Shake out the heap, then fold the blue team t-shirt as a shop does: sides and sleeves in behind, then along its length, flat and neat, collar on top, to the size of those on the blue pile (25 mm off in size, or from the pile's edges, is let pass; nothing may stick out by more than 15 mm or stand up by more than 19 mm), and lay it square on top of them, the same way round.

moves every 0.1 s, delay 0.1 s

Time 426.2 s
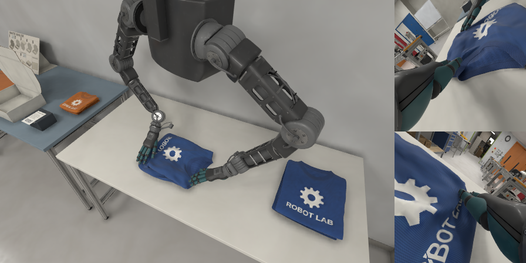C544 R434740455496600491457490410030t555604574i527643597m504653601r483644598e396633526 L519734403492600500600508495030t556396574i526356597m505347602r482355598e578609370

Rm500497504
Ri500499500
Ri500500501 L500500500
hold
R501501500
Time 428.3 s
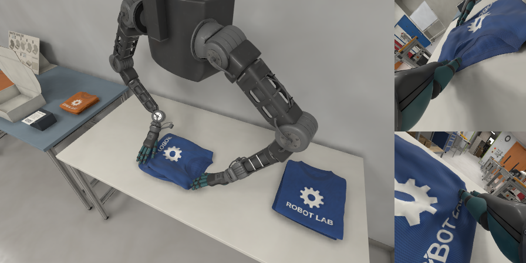C544 R434740455496600491457490410030t555604574i526643596m504653602r483644598e396633526 L521741401493600500599507493030t556396574i526356596m505346602r482355598e575614371

L504500498
L505500497
L505500498
L504500499
Rm501498503 L504500498
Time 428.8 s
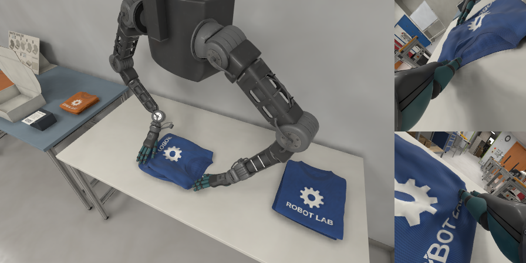C544 R434740455496600491457490410030t555604574i527643596m504653602r483644598e396633526 L523741400492600500599508493030t556396574i526356596m505346602r482355598e575613370

Ri500499502 L504500498
L504500498
Ri500499502m501497503 L504500498
L503500498
Rm501497502
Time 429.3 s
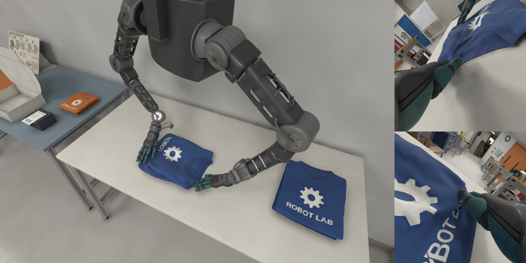C544 R434740455496600491457490410030t555604574i527643597m504654602r483644598e396633526 L525741399493600500600507493030t556396574i526356596m505346602r482355598e575612369

hold
hold
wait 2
Ri500499500
hold
hold
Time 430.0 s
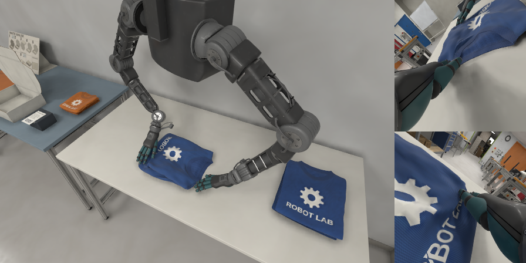C544 R434740455496600491457490410030t555604574i527643597m504653601r483644598e396633526 L525741399493600500599507493030t556396574i526356596m505346602r482355598e575612369

Ri500500501
hold
L501498500
L501495500
Ri500499501m500498503 L500493500
